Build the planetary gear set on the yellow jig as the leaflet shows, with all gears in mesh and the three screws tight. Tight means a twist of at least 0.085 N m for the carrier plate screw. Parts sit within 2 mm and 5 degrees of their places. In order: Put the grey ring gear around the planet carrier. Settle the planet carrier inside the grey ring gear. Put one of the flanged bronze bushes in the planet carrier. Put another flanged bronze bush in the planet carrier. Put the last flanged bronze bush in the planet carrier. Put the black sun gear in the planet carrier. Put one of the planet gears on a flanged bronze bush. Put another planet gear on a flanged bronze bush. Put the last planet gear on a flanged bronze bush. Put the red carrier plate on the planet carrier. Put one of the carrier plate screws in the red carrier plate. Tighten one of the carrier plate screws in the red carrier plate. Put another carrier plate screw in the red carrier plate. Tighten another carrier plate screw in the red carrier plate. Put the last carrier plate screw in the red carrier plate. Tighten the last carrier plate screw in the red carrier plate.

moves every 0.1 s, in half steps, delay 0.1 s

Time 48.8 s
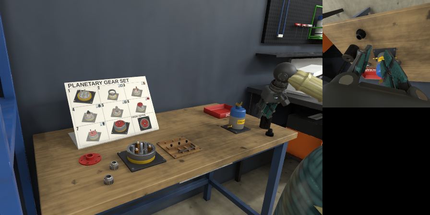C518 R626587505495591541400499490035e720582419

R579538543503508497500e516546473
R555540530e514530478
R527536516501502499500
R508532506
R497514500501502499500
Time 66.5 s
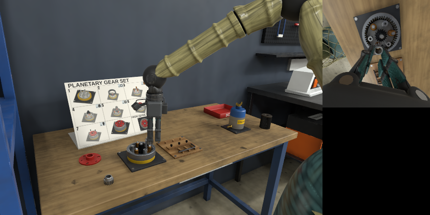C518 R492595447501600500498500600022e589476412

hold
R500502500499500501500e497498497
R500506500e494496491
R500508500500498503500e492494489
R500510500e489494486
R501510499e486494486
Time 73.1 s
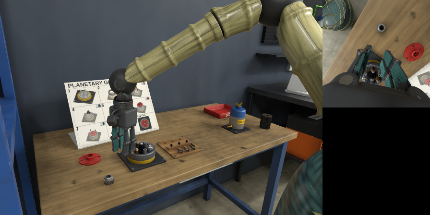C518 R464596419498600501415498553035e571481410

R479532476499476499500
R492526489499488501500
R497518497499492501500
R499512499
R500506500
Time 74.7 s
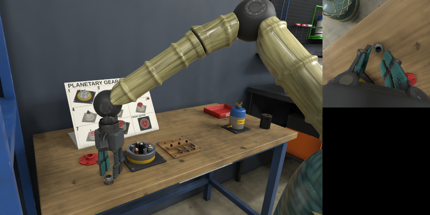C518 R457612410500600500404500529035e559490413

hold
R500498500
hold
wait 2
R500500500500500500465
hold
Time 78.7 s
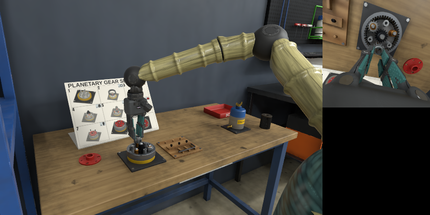C518 R472598457500600500415500448022e586505441

R499508499
R501510499
R501510499
R500510500
R499510499
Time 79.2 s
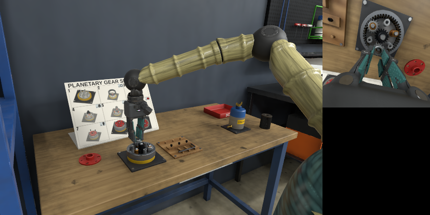C518 R472601457500600500415500448022e586506441

R499510499
R500510500
R501510499
R501510499e501508507
R500510500
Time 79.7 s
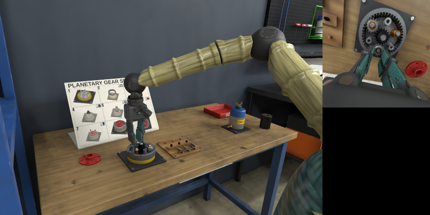C518 R472604457500600500415500448022e585507442

hold
hold
hold
R500502500500500500510
R500502500500500500508
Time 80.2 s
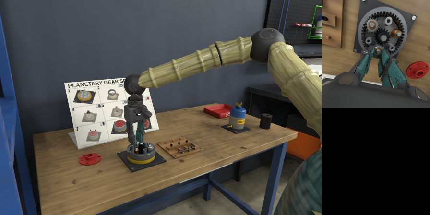C518 R472605457500600500415500448022e585508443

hold
hold
R500492500
R500474500
R504450504501500501505
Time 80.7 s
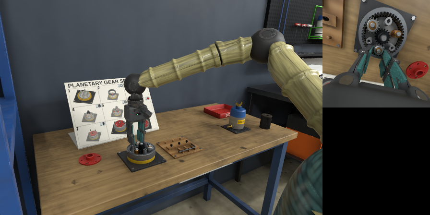C518 R472604457500600500415500448030e585508443

R511434511503498503500e530480493
R529428533506494506500
R552436561507492510500
R568450581511490514500e597494514
R577466593517488517500e607504518
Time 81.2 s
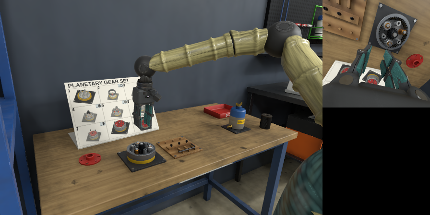C518 R481587467494600505417497444035e597502441

R578480597521488516500e609508514
R579488596524488516500e605512510
R579494596525486514500e602516507
R581496597527486510500e593518507
R582500596525488506500e583520505
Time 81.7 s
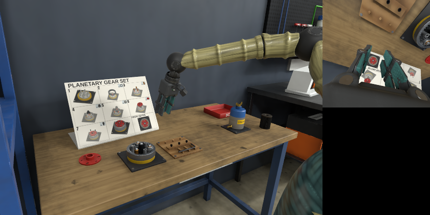C518 R503583494477595523426498433035e626505445

R582500593523488500500e575524502
R584500592520486495500e562526504
R585498593514486492500e554526504
R587498592511488489500e545524503
R588498587511488486500e541526505
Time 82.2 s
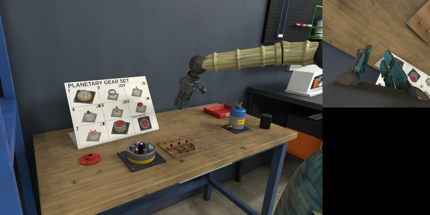C518 R526583521475590536435512425035e646512446

R589498586510486485500e538526505
R592500583509486486500e534526503
R595500580504488484500e528524503
R598500578499488482500e518524507
R594500570493488482500e508522509
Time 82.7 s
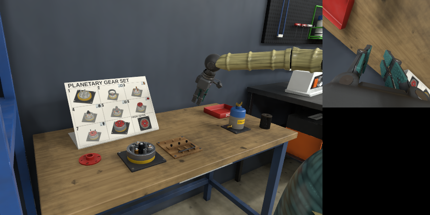C518 R552583544483590539448525418035e657520448

R587500561487488484500e498518510
R584498552485490484500e491518511
R587500546482490484500e486518514
R591506542480490486500e483520517
R593512538479490487500e481522518
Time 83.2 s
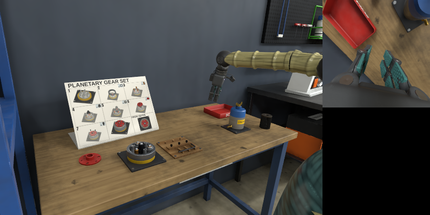C518 R578583560493597524462519410035e657526451

R592516531479492490500e484526518
R586522522480492491500e490528515
R580532514485494493500
R576540507487494496500
R568546498489494497500
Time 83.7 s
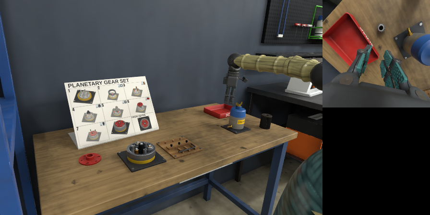C518 R602590567499600506470505405035e654533455

R554550492492496497500
R534548489496496496500
R519536488
R507520490500498500500
R502512493
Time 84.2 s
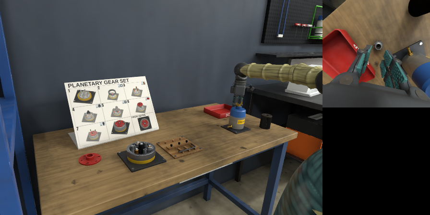C518 R614603565500600500474500403035e661538454

R499506496
hold
hold
hold
hold
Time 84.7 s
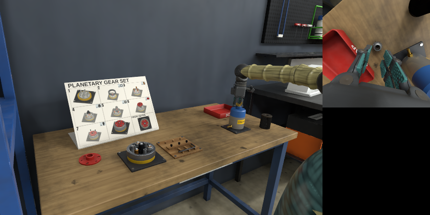C518 R613604565500600500474500403035e662539454

hold
hold
hold
hold
hold
hold
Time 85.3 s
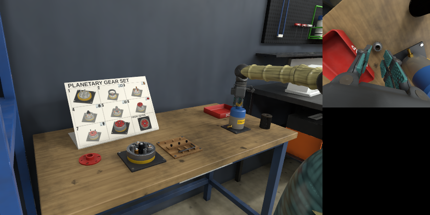C518 R614604565500600500474500403035e662539454

hold
hold
hold
R497510500e501510504
R497522500e501516507
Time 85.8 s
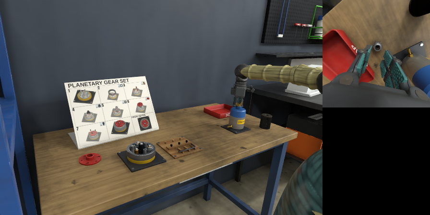C518 R614604565500600500474500403035e662539454

R497530500
R497528500
R497522497
R497514497
hold
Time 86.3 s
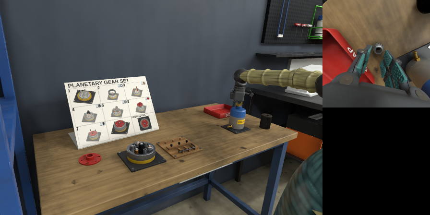C518 R613612565500600500474500403035e662542455

R499500499
hold
hold
hold
R500498497500500500465
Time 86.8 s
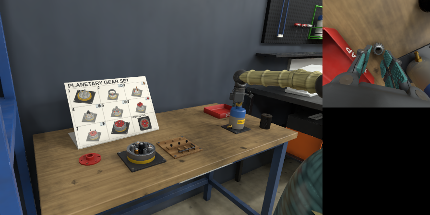C518 R613612565500600500474500403035e662543455

hold
hold
hold
R500494500
R497476500500498500500
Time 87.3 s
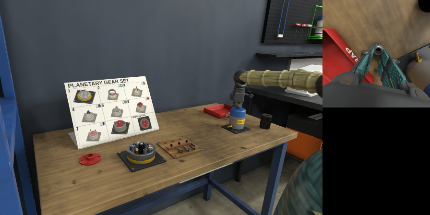C518 R613612565500600500474500403022e662543455

R493452501
R484428504504494499500
R476412504507492499500e486472494
R467406501508490500500e489474494
R456408498513488502500
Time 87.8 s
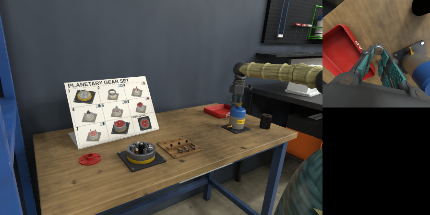C518 R611599567500600503478503402022e660537454

R441408494516488502500
R428412486518486502500
R415424476521484502500
R407436465524482505500e513470482
R400454455523482506500e519480482
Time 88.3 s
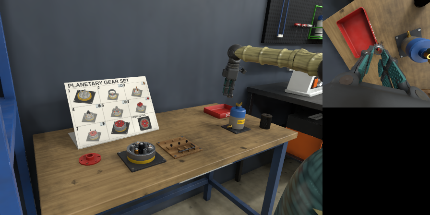C518 R591573563497598520492520402022e658524449

R402470448523480506500e519482485
R402486439520478506500e519484485
R400492429518478504500e513484487
R401496424514478503500e504486490
R403498421511476503500e497484491
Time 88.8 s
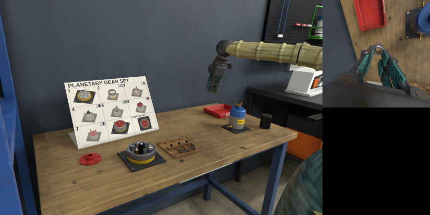C518 R566567549488592537508538408022e662520446

R408500417507476502500e492486494
R412498413504476499500e483484497
R413500411500476497500e476482498
R415500410499476496500e472482500
R418500407497476497500e472482500
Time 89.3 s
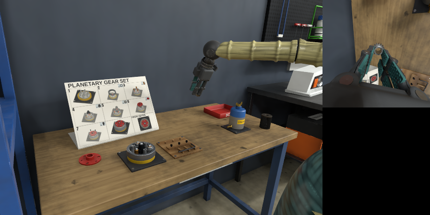C518 R541567526480590540528544415022e658515444

R419500406499474499500e469482500
R421500404499474499500e466482500
R422500403497476497500e460480499
R425500403494476494500e452480499
R426500401492476491500e445480501
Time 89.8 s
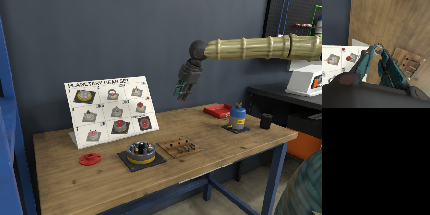C518 R519567500474591533548542423022e649509444

R428500400489478489500e435480502
R428500400487478487500e428480501
R428502400485478484500e418482499
R428502400485478484500e414484497
R428508400483480483500e407486496
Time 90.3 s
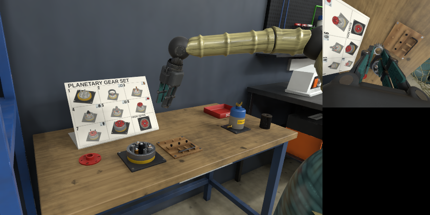C518 R499567472479596519568528432022e630503444

R431516400485482481500e402490495
R432528404486482483500e402498495
R436542409487482484500e405506495
R444560420492484486500e412514499
R456574434493486487500e422522503
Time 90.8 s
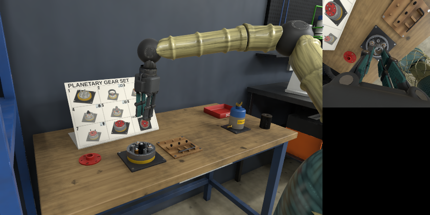C518 R480574445493600503582507444022e604501442

R469576457494490491500e445526506
R485566479497494497500e467524509
R496548490499496499500
R499532496
R499520499500498500500
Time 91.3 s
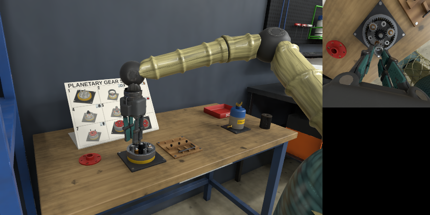C518 R473592435501600499587499451022e590507444

R500512500
R500506500
hold
hold
hold
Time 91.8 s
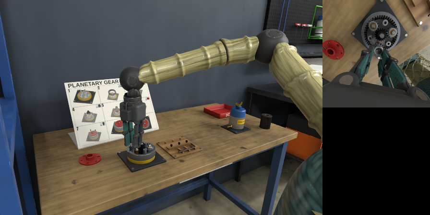C518 R473596435501600499588499452022e589508444

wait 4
R500500500
hold
hold
hold
R501502499500498500500
R501506501501496501500
R501510501
R500510500
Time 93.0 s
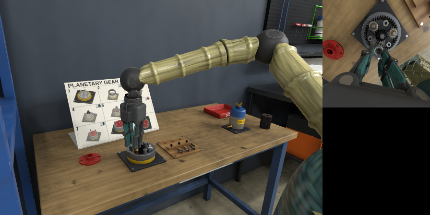C518 R473597435500600500589500454022e589509445

R500510500
R500510500
R500510500
R500512500
R500512500
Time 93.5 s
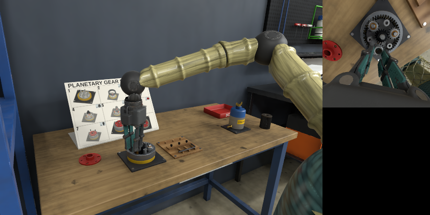C518 R473600435500600500589500454022e589509445

R500510500
R499510499e498512507
R499510499e498512507
R500512500e500506503
R501510499
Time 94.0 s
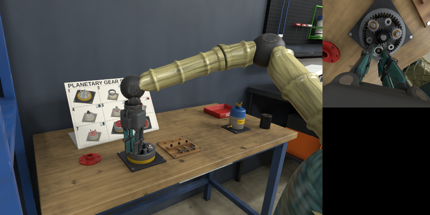C518 R473603435500600500589500454022e588512446

R501510499
R500510500
R500508500
hold
hold
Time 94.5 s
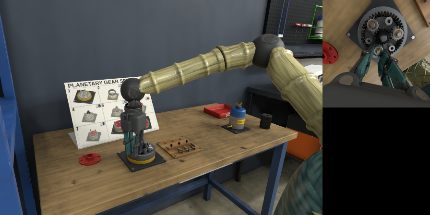C518 R473605435500600500589500454022e588512446

R500500500
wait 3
R500500500500500500510
R500500500500500500508
hold
hold
R499494499
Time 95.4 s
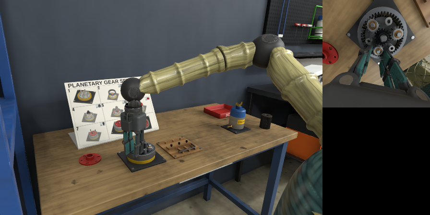C518 R473605435500600500589500454030e588512446

R499478499
R494464500499504501514
R480460503500512506500
R453468506503528511500
R419478509503552523500e466486480
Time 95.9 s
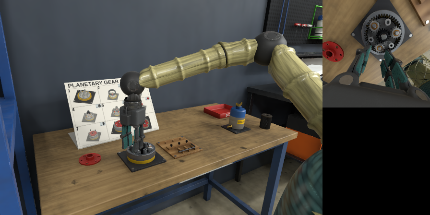C518 R470598436497600500585503447044e587508443

R395484513500572531500e455486477
R389492516494584534500e447486471
R388498514488588534500e442488467
R388508514484586535500e438494468
R397516514481578535500
